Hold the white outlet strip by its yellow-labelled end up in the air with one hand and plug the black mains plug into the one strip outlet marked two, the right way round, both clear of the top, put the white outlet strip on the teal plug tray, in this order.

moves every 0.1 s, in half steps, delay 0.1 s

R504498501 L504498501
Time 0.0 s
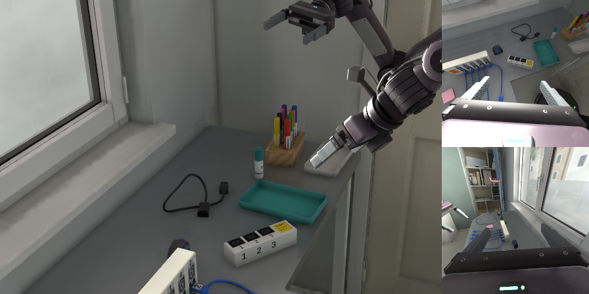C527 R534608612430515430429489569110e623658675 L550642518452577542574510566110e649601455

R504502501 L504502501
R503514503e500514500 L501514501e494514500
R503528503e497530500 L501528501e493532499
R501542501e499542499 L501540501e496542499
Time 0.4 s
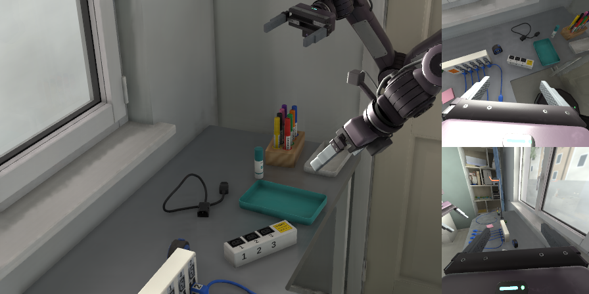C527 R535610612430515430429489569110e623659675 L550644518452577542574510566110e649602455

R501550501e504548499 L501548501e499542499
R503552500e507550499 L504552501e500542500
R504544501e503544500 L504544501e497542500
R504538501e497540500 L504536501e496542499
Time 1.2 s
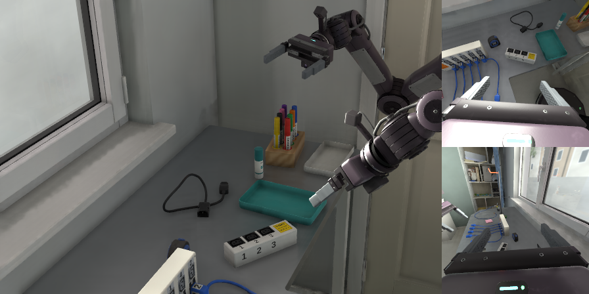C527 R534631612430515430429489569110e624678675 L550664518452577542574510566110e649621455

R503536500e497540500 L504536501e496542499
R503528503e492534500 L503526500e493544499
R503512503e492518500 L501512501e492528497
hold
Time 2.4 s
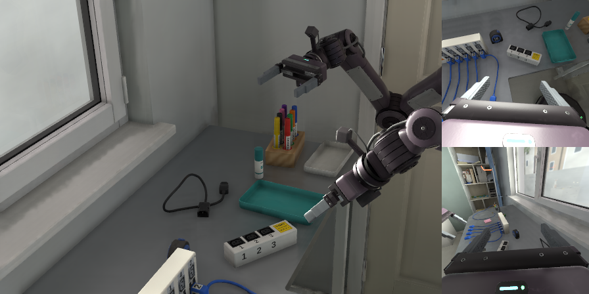C527 R529643610428516433432501573110e622689672 L546674522448577537565508575110e644631454

R451546487478516477496 L466518539503464497500
R455546485479516479500 L466520539503462497500
R462542487480514480493 L467520538503462497495
R473536490483512483500e499516467 L470518538503462494500
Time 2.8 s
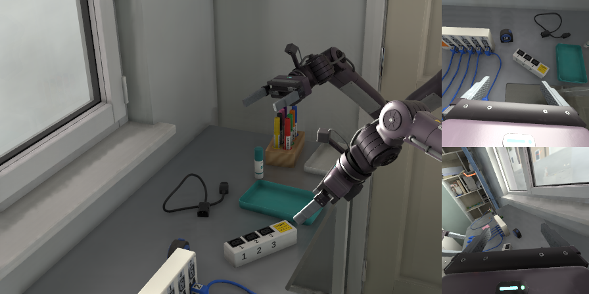C527 R518653607423518438443524578110e622693665 L538678530442578524542504591110e623633454

R483528491487510487496 L471516536503466494491
R492518494490506493500e500504489 L480512531501476496500e411514537
R499510499494502497500e503504492 L490508518501484496500e449486525
R504506499497502497500 L494502511500488497500e467476521
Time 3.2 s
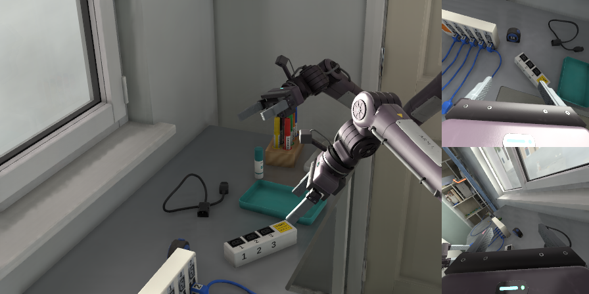C527 R513659605422519441450536579099e622696660 L532682537441580513522500598101e600639461

R503504497497502497500 L494504508500488497500e470476521
R499506496497502497500 L493506510500488497500e472476520
R496508499496502496497 L491504511500488497496e472478520
R497510497494504494500 L487508518500484494500e457464536
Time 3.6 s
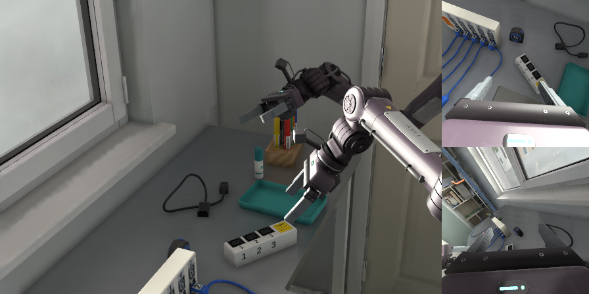C527 R513661604421520442452539578099e623697659 L530683539442581507512500599101e593633465

R496518496492506491500 L480514531501474493492e440446556
R494524494490506490494 L473516535500466492500e433438571
R493524493490508490492 L473518535502464490492e437444581
R493524490490508490500 L474518536502464490500e445452584
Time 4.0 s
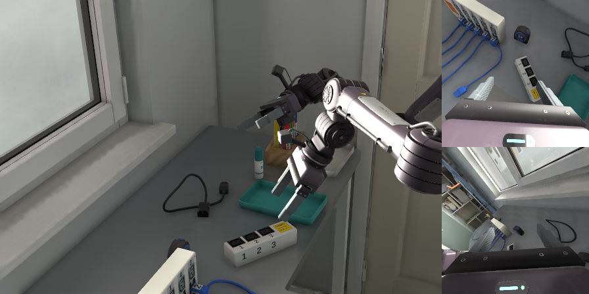C527 R511665603420522444458547578088e624698656 L524687545447585496491499600089e582623476

R493524490489506489497 L476518538502466490496e454452587
R494524491489506489500 L476518535502466490500e462458587
R494522491490508490496 L474518534503466492500e468470585
R494524491490508490500 L476528529503472492500e474482576
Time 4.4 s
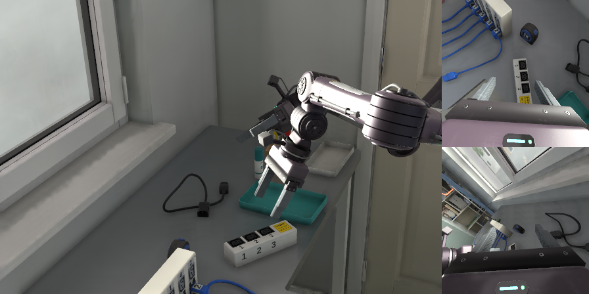C527 R509671600419524446467557575081e625700652 L518691553457589485465499594085e572612495

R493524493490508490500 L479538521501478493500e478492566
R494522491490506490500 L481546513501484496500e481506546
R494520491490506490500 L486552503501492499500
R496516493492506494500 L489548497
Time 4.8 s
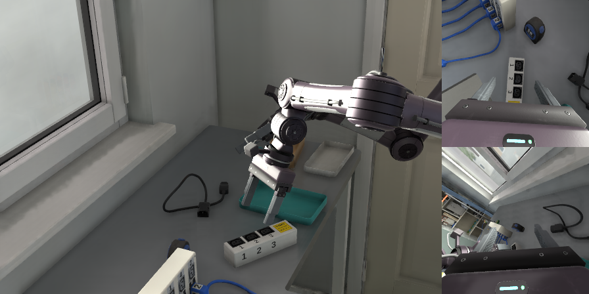C527 R507676598419527449476565572081e626702649 L513701557464591479451500587085e567610509

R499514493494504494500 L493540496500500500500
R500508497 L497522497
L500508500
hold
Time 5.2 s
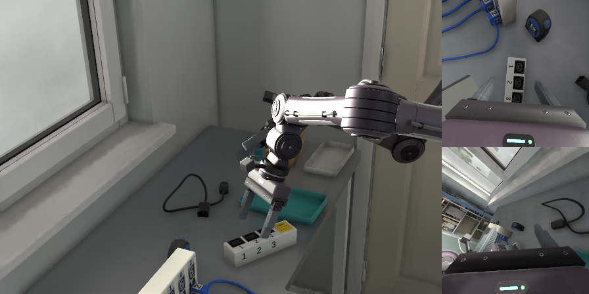C527 R506679597418528450480568571081e626702647 L511708556464591479450500587085e565615510

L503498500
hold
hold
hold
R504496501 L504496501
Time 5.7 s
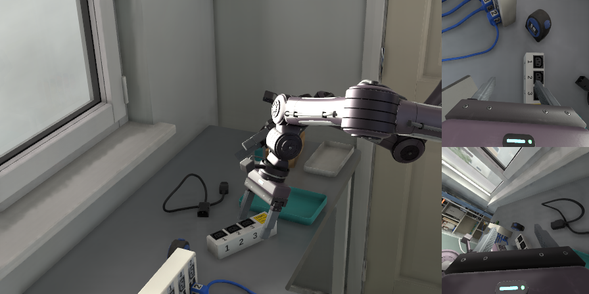C527 R506679597418528450480568571081e626702647 L511708556464591479450500587085e565615510

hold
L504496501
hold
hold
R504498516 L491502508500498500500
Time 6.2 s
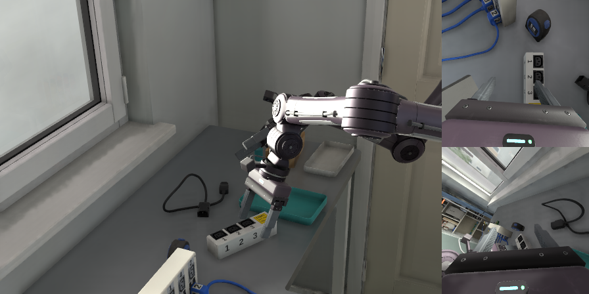C527 R506679597418528450480568571081e626702647 L511708556464591479450500587085e565615510

R505498531 L479506518501496499500
R505500542 L469510528501494496500
R507498547 L460516531501492496500
R507498544e501498513 L462526526503494497500
